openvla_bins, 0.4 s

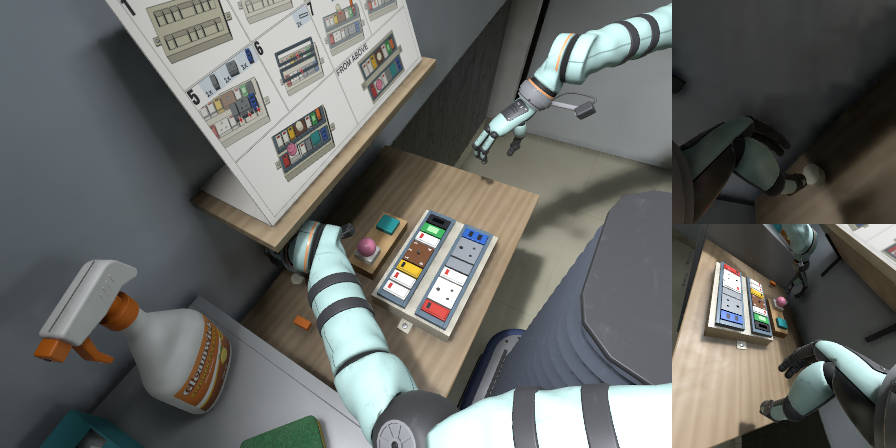R 332 -143 748, 14 60 79, -97 23 -1, 43, tips 13 11 104, 18 68 105, 4 67 105. L -89 83 723, 6 56 83, 83 43 -35, 37, tips 13 -15 104, 18 -64 105, 3 -64 105. Base. Camera 671, -14 -60 -79

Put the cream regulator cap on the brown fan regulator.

128 128 128 128 128 128 138 128 128 128 128 128 128 128 128 128 129 130 130 128 129 128 119 128 128 128 128 128 128 128 128 128 128 128 128
